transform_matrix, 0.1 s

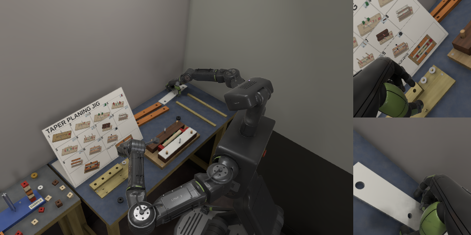R 619 -492 7, 0 0 -100, 99 -13 0, 40, tips 16 9 116, 15 84 117, 6 43 74, -10 40 66, -21 39 59. L 469 198 138, 1 0 -100, -87 50 -1, 17, tips 15 -25 124, 15 -68 125, 6 -44 75, -10 -40 66, -22 -39 60. Base. Camera -57 859 1204, 31 -66 -68, -87 -48 7
right matrix: 0.130 0.992 -0.001 0.619 0.992 -0.130 0.002 -0.492 0.002 -0.002 -1.000 0.007; gripper: 0.040; thumb: 0.016 0.009 0.116; index: 0.015 0.084 0.117; middle: 0.006 0.043 0.074; ring: -0.010 0.040 0.066; little: -0.021 0.039 0.059
left matrix: -0.501 -0.865 0.005 0.469 -0.866 0.501 -0.002 0.198 -0.001 -0.006 -1.000 0.138; gripper: 0.017; thumb: 0.015 -0.025 0.124; index: 0.015 -0.068 0.125; middle: 0.006 -0.044 0.075; ring: -0.010 -0.040 0.066; little: -0.022 -0.039 0.060
base: 0.000 0.000 0.000

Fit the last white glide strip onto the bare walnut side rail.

right matrix: 0.129 0.992 -0.008 0.618 0.992 -0.129 0.002 -0.491 0.001 -0.008 -1.000 -0.004; gripper: 0.033; thumb: 0.016 0.013 0.109; index: 0.016 0.079 0.110; ring: -0.010 0.040 0.067
left matrix: -0.501 -0.865 0.004 0.469 -0.866 0.501 -0.001 0.198 -0.001 -0.004 -1.000 0.138; thumb: 0.015 -0.024 0.124; index: 0.015 -0.069 0.125; ring: -0.010 -0.040 0.065; little: -0.021 -0.039 0.060
